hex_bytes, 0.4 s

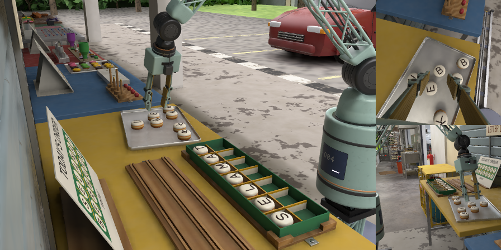R -137 449 1417, -18 95 27, 84 1 54, 61. Camera 532, 0 36 93, 100 1 0

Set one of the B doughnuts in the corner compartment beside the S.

94882D9317B18D88A6A73
